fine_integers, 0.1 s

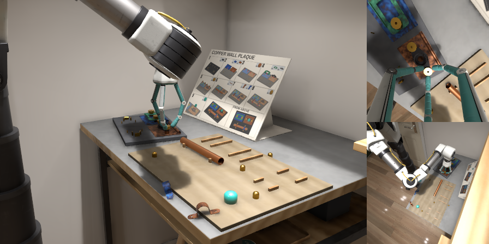R 512 -107 48, 0 0 -100, 1 -100 0, 27, tips 0 -20 199, 18 10 199, -16 10 199. Base. Camera -274 -927 406, 69 66 -29, 69 -73 -1
51223,-10709,4790,31386,130,-42,2656,0,-1973,19892,1795,963,19922,-1608,1002,19918,0,0,0

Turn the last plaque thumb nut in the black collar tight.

51176,-10791,4971,31208,3411,-51,2649,0,-1993,19890,1740,934,19915,-1564,988,19903,-11,4,-1
